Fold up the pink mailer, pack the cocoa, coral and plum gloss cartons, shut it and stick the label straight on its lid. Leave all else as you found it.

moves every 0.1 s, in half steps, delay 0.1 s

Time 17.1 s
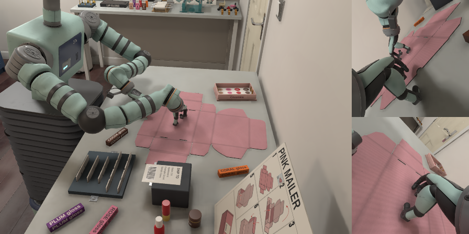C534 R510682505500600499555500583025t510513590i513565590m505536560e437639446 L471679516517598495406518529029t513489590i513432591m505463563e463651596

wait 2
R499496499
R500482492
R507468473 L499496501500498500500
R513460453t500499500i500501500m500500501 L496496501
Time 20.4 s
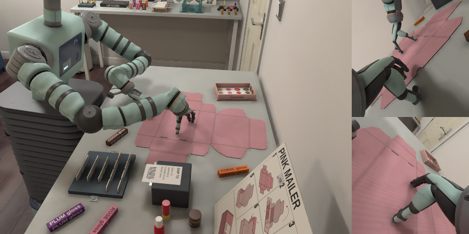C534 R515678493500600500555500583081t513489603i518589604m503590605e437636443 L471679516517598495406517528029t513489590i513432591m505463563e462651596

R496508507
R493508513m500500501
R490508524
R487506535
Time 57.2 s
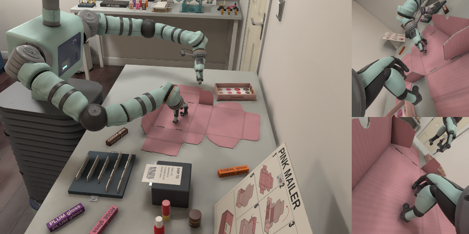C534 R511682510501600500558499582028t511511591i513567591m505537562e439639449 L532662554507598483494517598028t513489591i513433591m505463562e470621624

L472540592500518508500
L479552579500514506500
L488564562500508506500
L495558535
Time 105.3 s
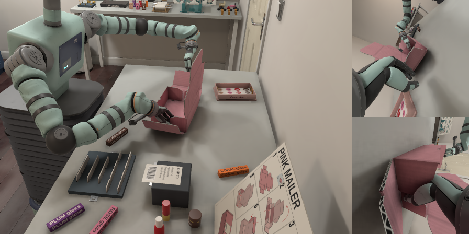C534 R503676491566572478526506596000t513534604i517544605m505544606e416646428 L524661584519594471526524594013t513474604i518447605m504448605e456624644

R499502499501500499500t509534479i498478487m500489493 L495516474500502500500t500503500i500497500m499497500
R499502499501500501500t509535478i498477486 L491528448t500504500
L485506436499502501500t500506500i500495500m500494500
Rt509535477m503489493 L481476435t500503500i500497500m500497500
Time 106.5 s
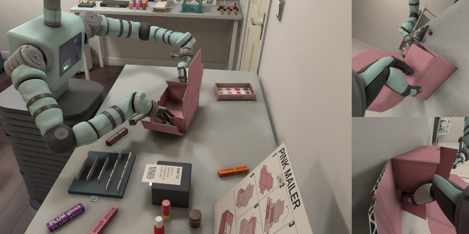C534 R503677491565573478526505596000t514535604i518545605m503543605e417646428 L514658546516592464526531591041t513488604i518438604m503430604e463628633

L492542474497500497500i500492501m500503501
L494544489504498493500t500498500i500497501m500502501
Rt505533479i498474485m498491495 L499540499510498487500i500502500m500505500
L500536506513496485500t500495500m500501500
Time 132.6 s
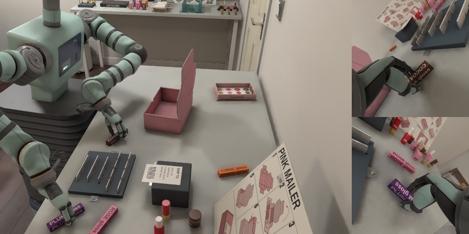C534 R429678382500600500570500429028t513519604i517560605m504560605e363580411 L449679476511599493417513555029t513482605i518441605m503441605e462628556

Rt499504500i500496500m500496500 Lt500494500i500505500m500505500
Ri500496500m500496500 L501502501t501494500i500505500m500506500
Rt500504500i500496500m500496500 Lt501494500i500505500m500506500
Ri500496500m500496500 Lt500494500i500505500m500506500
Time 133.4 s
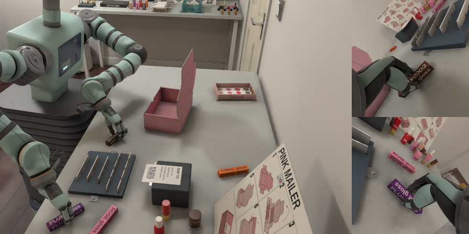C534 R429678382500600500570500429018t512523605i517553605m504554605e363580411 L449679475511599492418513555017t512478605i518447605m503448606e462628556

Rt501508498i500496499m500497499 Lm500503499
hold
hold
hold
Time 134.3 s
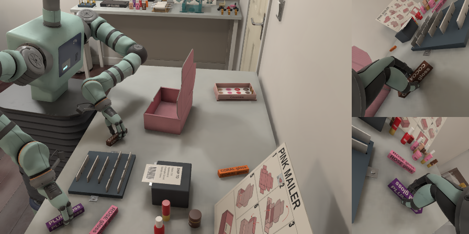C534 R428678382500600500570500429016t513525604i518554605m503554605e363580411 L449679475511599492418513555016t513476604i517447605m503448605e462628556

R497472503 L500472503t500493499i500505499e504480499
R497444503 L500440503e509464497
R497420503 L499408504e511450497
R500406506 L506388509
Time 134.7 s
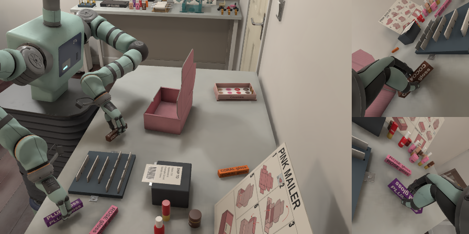C534 R428671382500600500570500429016t513525604i518554605m503554605e361576413 L449670475511599492418513555016t513477605i517448605m503448605e463624556

R508406520500494500500 L531400529500494500500
R522416537500486500500 L559428552500488500500
R539444557500478500500 L580460567500484500500
R549472576500470500500 L591486576500484500500
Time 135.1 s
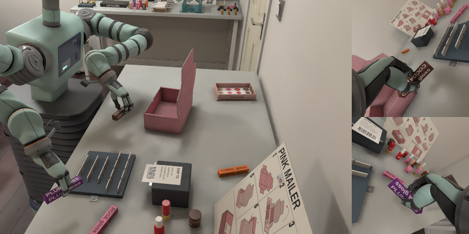C534 R432652387500600499575499434016t513525604i518554605m503554605e359563422 L459652483511599493414514550016t512477605i517448605m503448605e469613562

R553488583501468499500 L594498579501484499500
R553494583501468499500 L591500579501482499500
R553498583500466500500e516538470 L590500577500482500500t499492498i500504499
R554498584500466500500 L591500579500482500500
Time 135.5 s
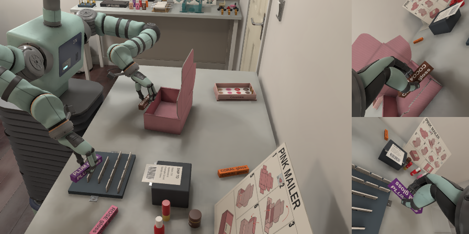C534 R442650403500600499587500451016t513525604i518554605m503554605e360564421 L477652498512599494409514540016t512477605i517448605m503448605e475613581

R554496584503466500500t499506499 L591498579501482499500
R554496584501466499500 L591502576501482499500
R554496584501466499500 L587516569500484500500
R554496584501466499500 L577528556500488500500
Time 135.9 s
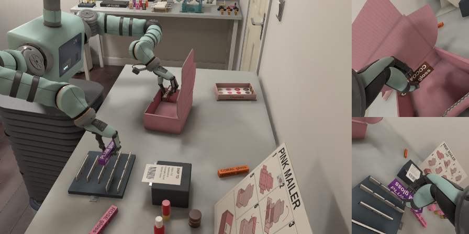C534 R455650421500600499597500476016t512525604i518554605m503554605e366575413 L498652515513599496405513527016t511477605i518448605m503448605e476614599

R553496583500468500500 L543520533501492499500
R553496583500468500500 L511506511
R553496583501466499500
R549496578501468499500e579574498
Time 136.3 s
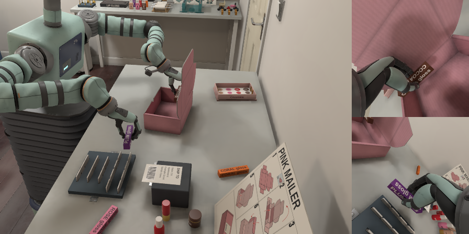C534 R469650442499600500600501504016t512525605i518553605m503554605e379595405 L509657523513599498403513521016t511477605i518448605m503448605e476616604

R529496550500482500500e554538503
R510496518499494499500
Rt501507498 Lt501492498
R496498501501500499500
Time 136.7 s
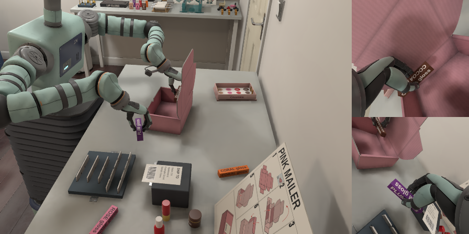C534 R475650450500600499599500516016t512525605i518553605m503554605e390605405 L509657523513599497403513521016t511477605i518448605m503448605e476616604

L499496501
hold
R499496501 L497502503
L490524504499504499500
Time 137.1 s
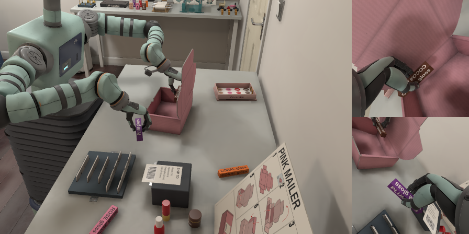C534 R475650450500600500599500516016t512525604i518554605m503554605e389605405 L509657523513599498403513521016t512477605i518448605m503448605e476616604

L486548505499506499500
L489554506
R499496501 L493550504
L496546501
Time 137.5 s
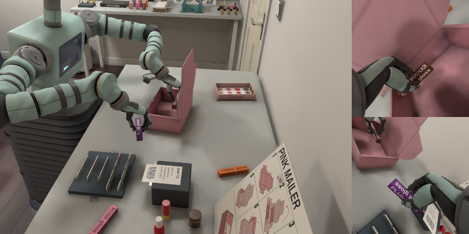C534 R475650450500600500599500516016t512525604i518554605m503554605e389605405 L507666523514599497404514524016t512477605i518448605m503448605e474622606

L497542500e494520497
L497534503
L497524503
L497516503
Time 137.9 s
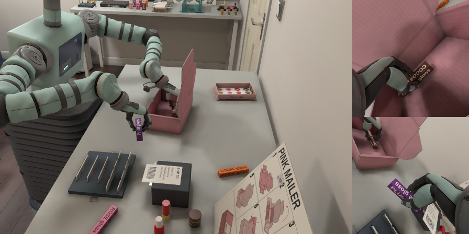C534 R475650450500600500599500516016t512525604i518554605m503554605e389604405 L507676523514599497404514524016t512477605i518448605m503448605e473627605

L499508501t501494499i500503499m500502499
Lt500498500i500501500m500501500
Lt500501500i500499500m500499500
L500502503t500502500i500499500m500499500
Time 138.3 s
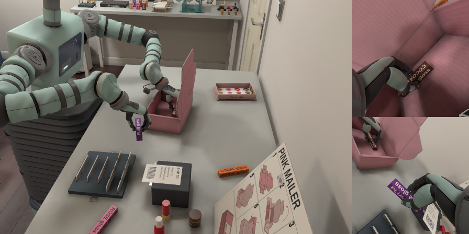C534 R474650450500600500599500516016t512525604i518554605m503554605e389605405 L506678523513599497404514524017t512477605i518447606m503447606e473628605

Lt500503500i500498500m500498500
Lt500503500i500498500m500498500
Lt500507500i500494500m500494500
Lt501507500
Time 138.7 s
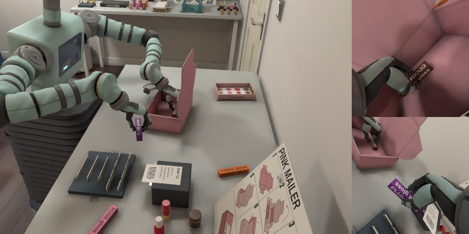C534 R474650450500600500599500516016t512525604i518554605m503554605e389605405 L507678523513599497404514524019t512477604i518445606m503445606e473629605

Lt501508501
L497500503i500499500
L497498503t502509501m501499500
L497486503
L496468501500502500500t501509501i500499500
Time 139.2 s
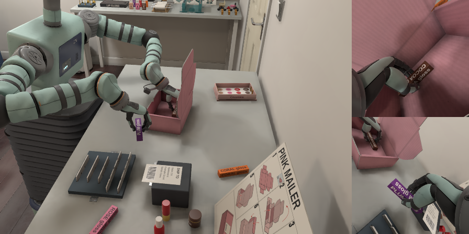C534 R475650450500600500599500516016t512525604i518554605m503554605e389605405 L507678523513599497404514524027t512480604i518440606m503440606e473628605

L496442501t500501500
L494420503500500500500i500497500m500498500
L489408506t499497500e511446503
R501496510500502500500 L486408508500504500500
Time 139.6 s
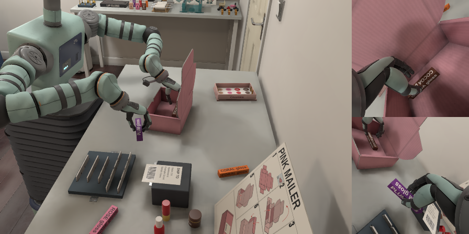C534 R475650450500600500599500516016t512525604i518554605m503554605e389604405 L506667523513599497404514525034t513486605i518439606m504439606e474623606

R514498548500510500500 L491434523499526493500
R527500591500518500500 L500464537500548486500
R534500612500522500500 L508478545500558483500
R535498614499524499500 L509480547497560483500
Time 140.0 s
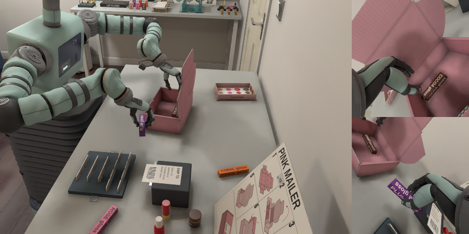C534 R478650460500600500600500509016t512525604i518554605m503554605e400610408 L505653527518598494411519542034t513484605i518437606m504438606e473615616

R533498611499524499500 L505480545497560483500
R530498608500522500500 L502480542497562483500
R530500608501522499500 L505480542499562484500
R533502605501522499500 L505480542499560484500
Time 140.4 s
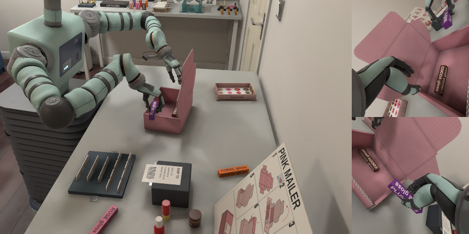C534 R486651484499600499600501491016t512525604i518554605m503554605e425615422 L507649537525595482443529577034t513484605i518437606m504438606e466612635

R533514591500520500500 L507480541497556483500
R530528574500516500500 L511480540497552483500
R519522545501510499500 L511480537499554484500e489534514
R505508514 L508478537499560484500
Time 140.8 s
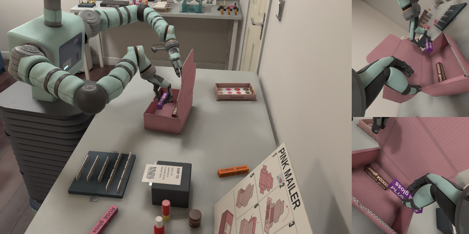C534 R493655505499600499597501477016t512525604i518554605m503554605e442616441 L509645546527592470484534593034t513484605i518437606m504438606e459605644

L505478537497562483500
Rt502507499i500495499m500498500 L505476537496560482500
L501484527499544487500
L498492510500520494500
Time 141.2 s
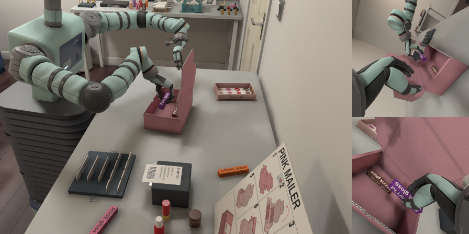C534 R495656507500600500597500475016t512525604i518554605m503554605e443617443 L511640554522588457530535588034t513484605i518437606m504438606e459615644

hold
hold
hold
hold
R497498497 L497498497
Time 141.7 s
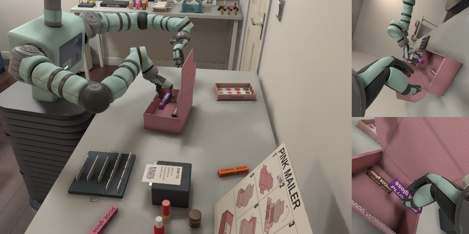C534 R494656507500600500597500475016t513525605i518554606m503554606e443617443 L511639555521587455539535585034t513484605i518437606m504438606e460616643

R497498494 L496500496
hold
hold
R497496500 L497496500
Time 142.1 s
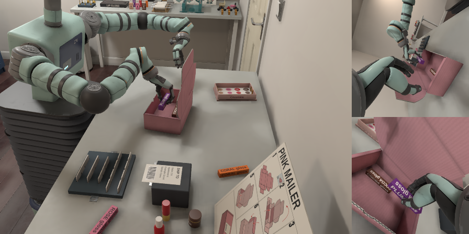C534 R494656506500600500597500475016t513525605i518554606m503554606e443617443 L511640555521587455539535585034t513484605i518437606m504438606e460616642

Rt500507498
R501524499
R506562497
R504576496
R500572497
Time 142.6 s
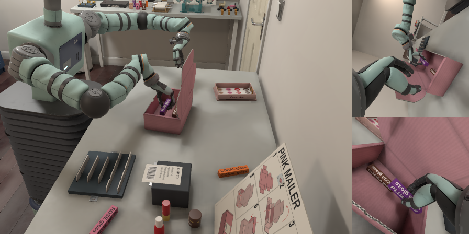C534 R495663506500600500597500475016t513525605i518554606m503554606e442622443 L511640555521587455539535585034t513484605i518437606m504438606e460616642

R497556500
R497534500
R497516500
R499508499t500506498i499496498
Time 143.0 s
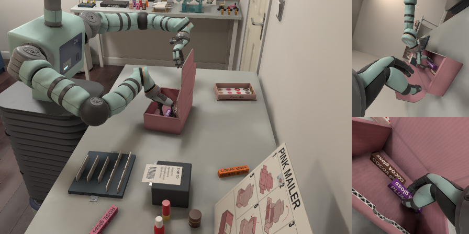C534 R496676506500600500597500475016t513525605i518554606m503554606e440630444 L511640555521587455539535585034t513484605i518437606m504438606e460616642

R497504497t500503499i500498499m500499499
Rt500499500i500501500m500501500
hold
Rt500498500i500502500m500502500
Rt500498500i500502500m500503500
Rt500496500i500504500m500504500
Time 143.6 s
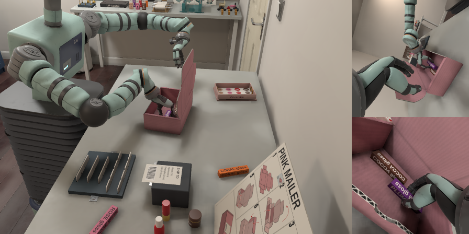C534 R496678506500600500597500475019t513524605i518555605m503555606e440631444 L511640555521587455539535585034t513484605i518437606m504438606e460616642

Rt500496500i500504500m500504500
hold
hold
hold
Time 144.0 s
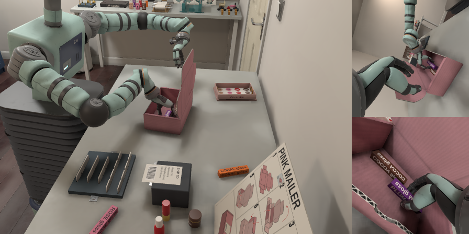C534 R496678506500600500597500475028t512519605i518559605m503560606e440631444 L511640555521587455539535585034t513484605i518437606m504438606e460616642

R497486500
R497472500
R497450500t500499500i500501500m500501500
R494426500t501500500i500501500m500500499
